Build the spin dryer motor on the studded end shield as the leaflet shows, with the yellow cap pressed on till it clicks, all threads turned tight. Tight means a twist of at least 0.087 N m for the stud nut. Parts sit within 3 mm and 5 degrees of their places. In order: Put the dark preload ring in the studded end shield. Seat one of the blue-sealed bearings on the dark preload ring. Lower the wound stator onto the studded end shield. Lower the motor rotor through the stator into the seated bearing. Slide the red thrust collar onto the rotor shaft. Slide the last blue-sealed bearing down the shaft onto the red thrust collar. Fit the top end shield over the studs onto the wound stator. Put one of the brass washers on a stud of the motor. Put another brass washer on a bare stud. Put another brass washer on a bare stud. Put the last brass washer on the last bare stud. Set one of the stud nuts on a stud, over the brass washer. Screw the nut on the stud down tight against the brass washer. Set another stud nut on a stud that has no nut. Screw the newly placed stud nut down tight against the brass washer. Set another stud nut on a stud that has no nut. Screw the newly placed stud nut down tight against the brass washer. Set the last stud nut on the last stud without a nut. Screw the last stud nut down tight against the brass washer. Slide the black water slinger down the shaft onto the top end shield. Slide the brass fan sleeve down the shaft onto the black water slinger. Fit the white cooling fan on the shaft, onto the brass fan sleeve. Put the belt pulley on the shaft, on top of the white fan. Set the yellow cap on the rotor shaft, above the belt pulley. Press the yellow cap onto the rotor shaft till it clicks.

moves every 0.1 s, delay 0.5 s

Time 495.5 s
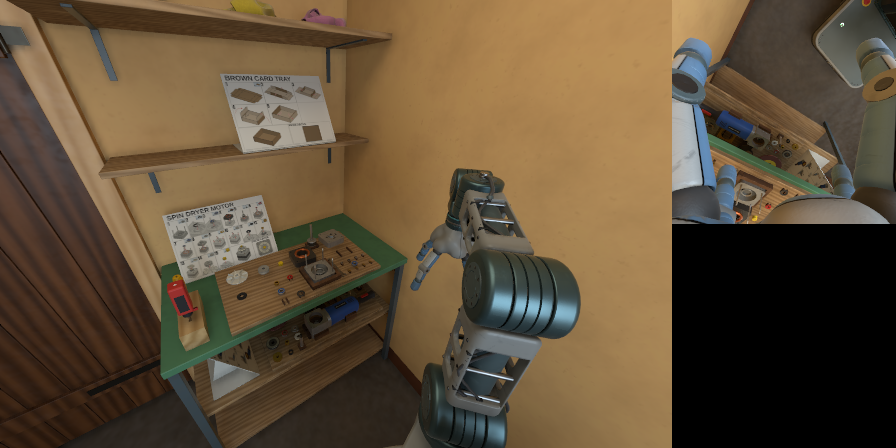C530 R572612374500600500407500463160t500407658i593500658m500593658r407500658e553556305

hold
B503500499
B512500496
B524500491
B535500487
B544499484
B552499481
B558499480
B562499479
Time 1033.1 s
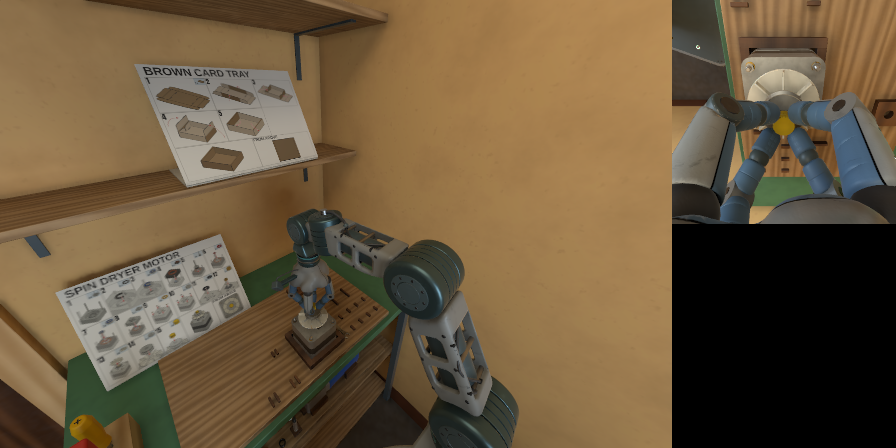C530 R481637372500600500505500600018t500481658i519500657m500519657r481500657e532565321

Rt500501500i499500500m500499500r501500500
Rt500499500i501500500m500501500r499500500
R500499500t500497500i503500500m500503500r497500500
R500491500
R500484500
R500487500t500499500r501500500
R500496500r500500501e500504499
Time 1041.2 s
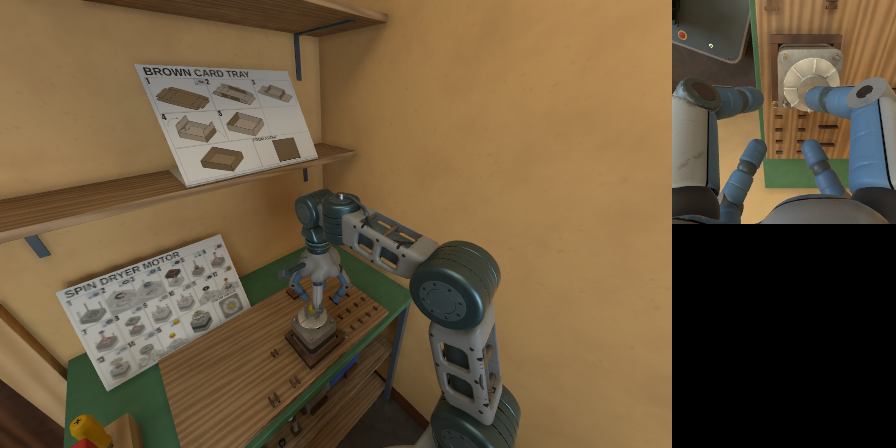C530 R488620364500600500505500600059t500461657i539500657m500540658r461500657e540560313

hold
hold
hold
hold
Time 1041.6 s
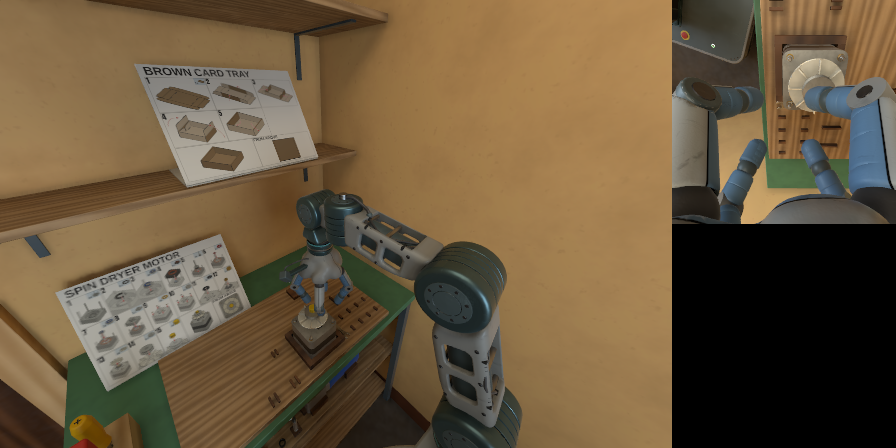C530 R490620363500600500505500600059t500461657i539500657m500540658r461500657e541559312

hold
hold
hold
hold
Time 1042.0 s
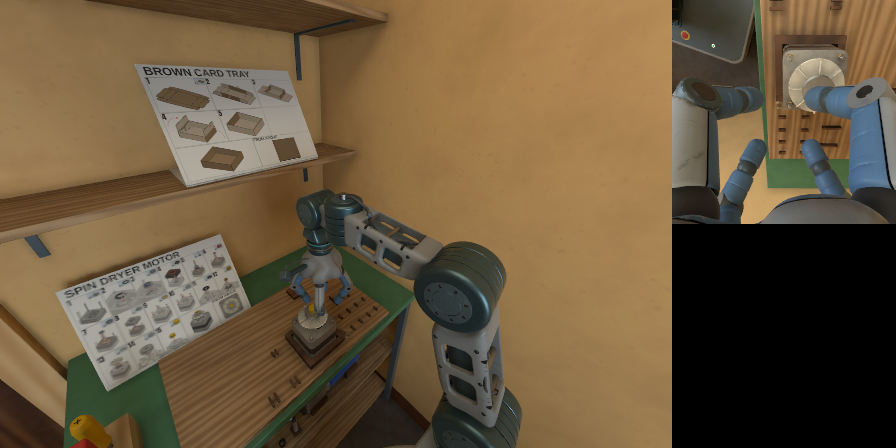C530 R490620363501600500505500600059t500461657i539500657m500540658r461500657e541560312

hold
hold
hold
hold
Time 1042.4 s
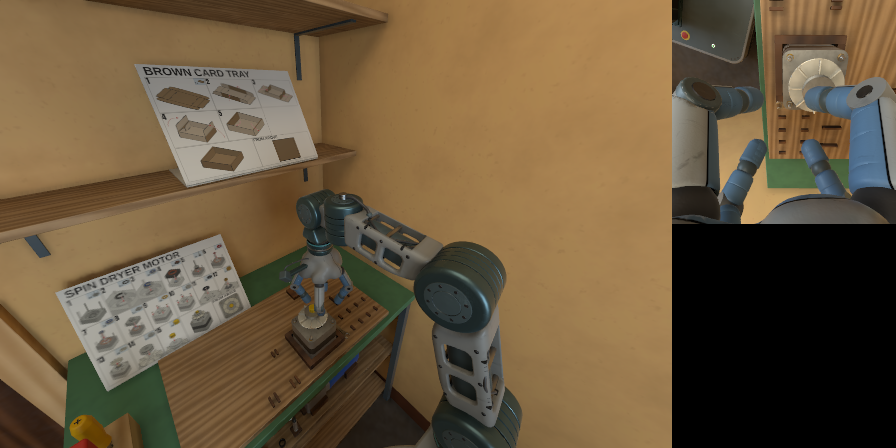C530 R490620363501600500505500600059t500461657i539500657m500540658r461500657e541560312

done
